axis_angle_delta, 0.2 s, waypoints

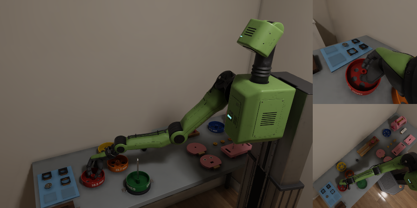R 704 -248 36, 31 33 -89, 73 -69 0, 22, tips 15 29 124, 23 66 125, 6 67 124, -10 41 65. Base. Camera 589 772 904, -18 -89 -43, -98 19 2

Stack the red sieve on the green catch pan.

position: 0.0 0.0 -0.6; rotation: 0.08 -0.81 0.58 0.1; gripper: 2.0; thumb: 0.0 0.0 0.0; index: 0.0 -0.1 0.0; middle: 0.0 -0.2 0.1; ring: 0.0 0.0 0.1
base: 0.0 0.0 0.0
